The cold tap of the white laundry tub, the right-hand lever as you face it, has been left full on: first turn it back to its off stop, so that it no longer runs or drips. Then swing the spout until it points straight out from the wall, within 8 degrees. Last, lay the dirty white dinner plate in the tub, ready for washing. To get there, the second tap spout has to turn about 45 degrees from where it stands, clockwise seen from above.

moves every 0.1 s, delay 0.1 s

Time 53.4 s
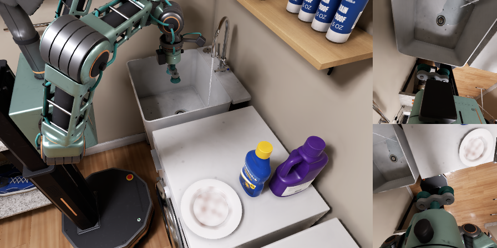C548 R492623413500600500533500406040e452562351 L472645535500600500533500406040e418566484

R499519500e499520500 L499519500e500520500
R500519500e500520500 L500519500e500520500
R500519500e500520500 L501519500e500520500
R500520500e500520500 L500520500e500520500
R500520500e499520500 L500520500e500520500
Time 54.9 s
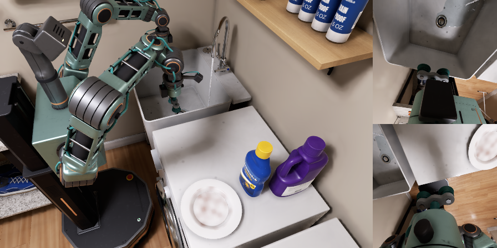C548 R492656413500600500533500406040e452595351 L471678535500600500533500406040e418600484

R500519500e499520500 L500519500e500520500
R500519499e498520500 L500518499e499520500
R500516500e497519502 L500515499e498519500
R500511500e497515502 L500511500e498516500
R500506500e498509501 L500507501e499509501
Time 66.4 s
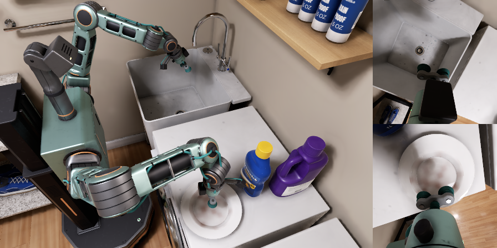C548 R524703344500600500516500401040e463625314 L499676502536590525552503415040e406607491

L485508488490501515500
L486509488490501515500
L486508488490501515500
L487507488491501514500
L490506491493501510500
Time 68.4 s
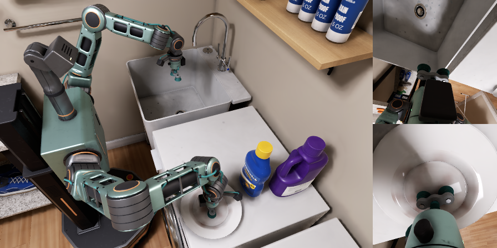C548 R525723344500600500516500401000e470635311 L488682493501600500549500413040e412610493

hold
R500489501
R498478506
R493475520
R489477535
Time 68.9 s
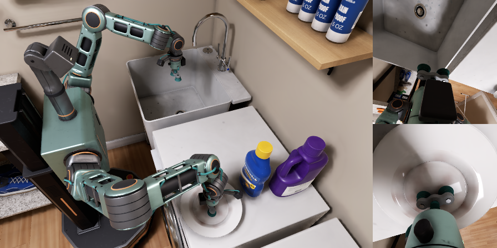C548 R524718346501600500516500401000e468631313 L488682493500600500549500413040e412610493

R486487545
R484495549e509495520
R484499549
R484500550
R483499551
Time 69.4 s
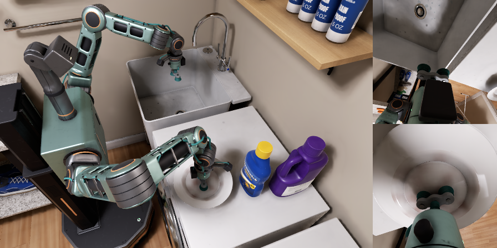C548 R516713372501600500516500401000e471626326 L488682493501600500549500413040e412610493

R483499552
R484499551
R484499550
R484499550
R484499551e508501537
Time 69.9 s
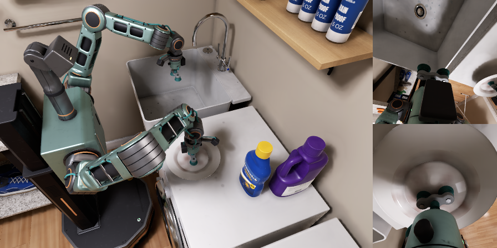C548 R507713400501600500516500401000e475624345 L488682493501600500549500413040e412610493

R484500551
R484502548
R488509536
R493517522
R497520511
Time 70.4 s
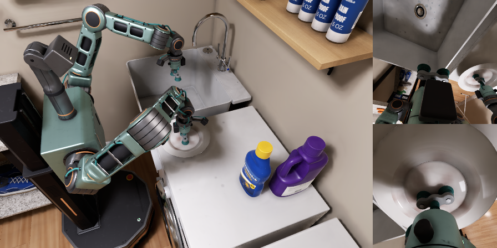C548 R499716424501600500516500401000e478626364 L488682493501600500549500413040e412610493

R500517503
R500511500
R500507499
R500503499500500500500
hold
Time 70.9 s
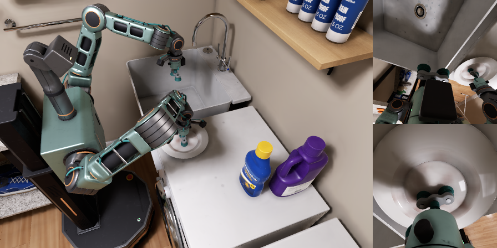C548 R499723425501600501516500401000e481629365 L488682493501600500549500413040e412610493

hold
R500504500500500500530
hold
hold
hold
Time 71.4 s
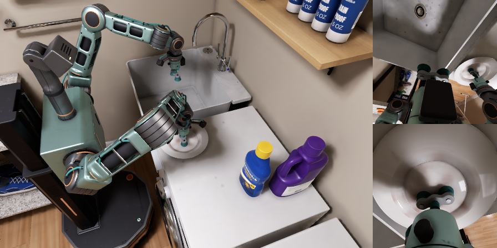C548 R499723425500600501516500401040e481629365 L488682493501600500549500413040e412610493

hold
hold
Le502503503
Le503505507
Le504505508
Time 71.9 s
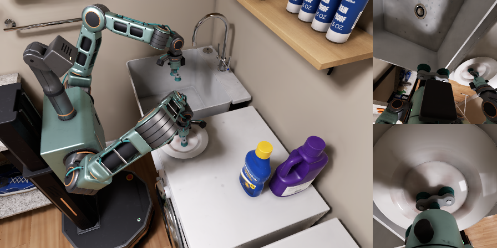C548 R499724425500600501516500401040e481630365 L488682493501600500550500413040e412611495

R500496500 L501501495
R500488500 L502503485
R500476496 L504504473
R500464491 L505506462
R500462480 L506508454e515505487
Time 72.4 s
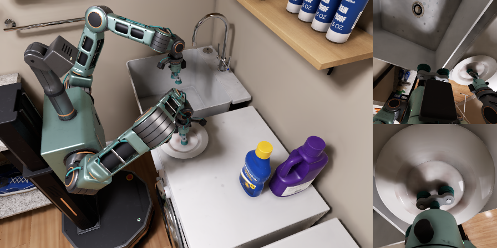C548 R499716424501600501516501401040e476624362 L490684484501600500549500413040e416612493

R500469466 L507508453e517506485
R501479455 L508508452e517506481
R501487449 L507509451e516507479
R501491447 L507509452e517508477
R501492447 L507511453
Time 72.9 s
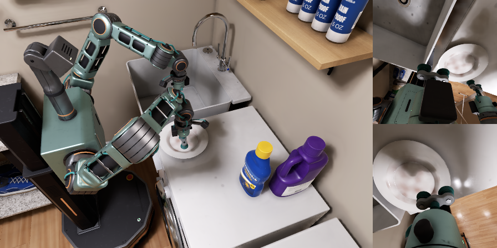C548 R499703402501600501517501401040e468619339 L494688458500600501549500413040e425616481

R501492448e485502457 L507513454
R501492448e484505459 L507517455
R501492448e482505462 L507521457
R501492450e481505466 L506524462
R500493458 L504523471
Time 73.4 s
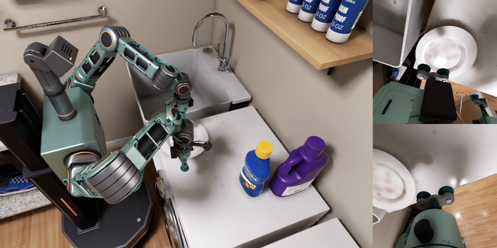C548 R500698374500600502517501401040e458622315 L498698433500600501549500413040e435624467

R500495469 L503518481
R501497482 L502511490
R501499493 L500505497
R500500499
L500500501
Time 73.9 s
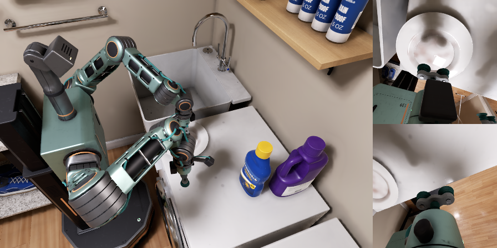C548 R500696362500600501517501401040e455623310 L499705425500600500549500413040e438627464

hold
L500505500500500500460
L499515501
L498523501
L499528501
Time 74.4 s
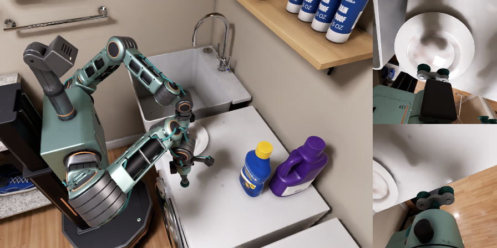C548 R500696362500600501517500401040e455623310 L499710425501600500550500413000e440629465

L499527501
L499522501
L500516501
L500511500
L500506500
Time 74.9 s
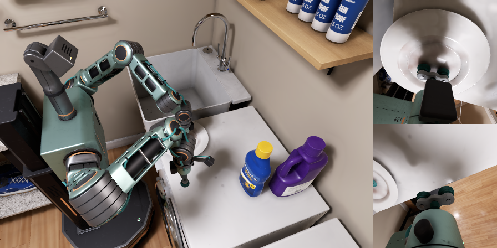C548 R500697362500600501517500401040e455623310 L499722426500600500550500413000e444634467

hold
hold
hold
L500491500
L500479501
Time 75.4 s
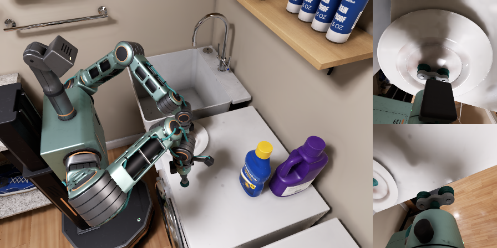C548 R500697362500600500517500401040e455623310 L499722426500600500549500413000e444634467

L499465506
L497458513
L496464526
L496475539
L496487547
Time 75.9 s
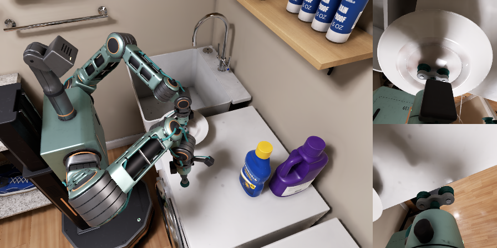C548 R500696362500600501517501401040e455623310 L497705434501600500549500413000e435624473

L495495552
L494499552
L494499552
L494498552e488497530
L494498551
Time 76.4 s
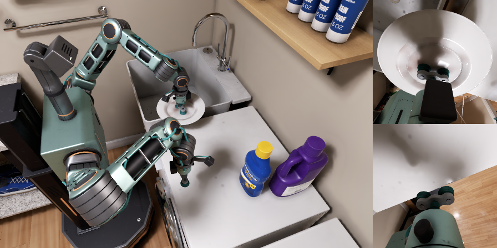C548 R500697362500600501517501401040e455623310 L494703463501600500549500413000e428620492

L494499552
L495499552
L495498552
L494498551
L494499552
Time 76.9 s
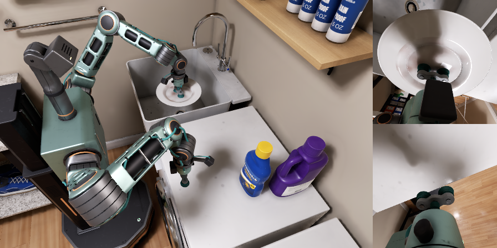C548 R500697362500600501517501401040e455623310 L491703492501600500549500413000e420620505

L495502552
L495507550
L495515548
L496526542
L497535533
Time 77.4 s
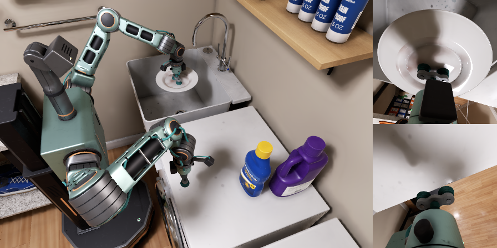C548 R500696362500600501517501401040e455623310 L488708520500600500549500413000e418624515

L497543523e510523521
L499548513
L500551505
L500551501
L500551499
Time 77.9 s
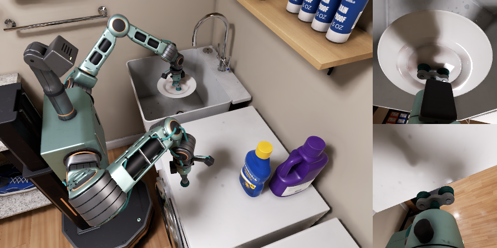C548 R500696362500600501517500401040e455623310 L487734529500600500549500413000e426638524

L500551499
L500552499
L500551498
L501551498
L501551499
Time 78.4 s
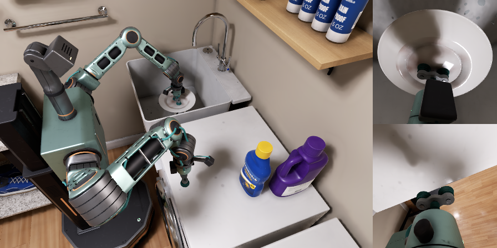C548 R500697362500600501517500401040e455623310 L487763530500600500549500413000e435656527

L500551499
L500548498e512540502
L500540498
L501532498
L501524498
